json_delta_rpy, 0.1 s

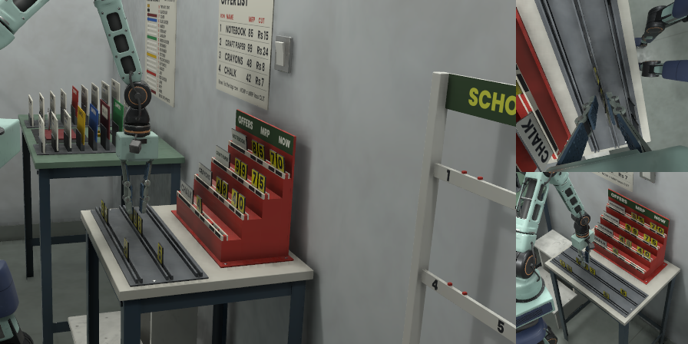R 373 186 57, -1 -1 -100, -96 -29 1, 21. Base. Camera 509 -1495 572, 10 97 -24, 99 -9 5

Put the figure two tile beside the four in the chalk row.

{"arm": {"position": {"x": -0.1, "y": 0.1, "z": -4.5}}}
